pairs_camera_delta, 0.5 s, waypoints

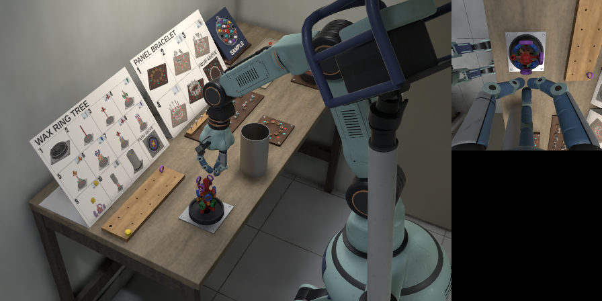R -32 53 1542, -8 82 57, -50 -53 68, 7, tips 0 -12 146, 9 5 146, -10 6 146. Base. Camera 1186, 1 -76 -65

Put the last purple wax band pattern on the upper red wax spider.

position x=-52 y=-38 z=+79 rotation rx=+2.7 ry=+0.9 rz=-1.4 grip=+5 thumb thumb_x=+0 thumb_y=-1 thumb_z=+0 index index_x=+4 index_y=+2 index_z=+1 middle middle_x=-2 middle_y=+2 middle_z=+0
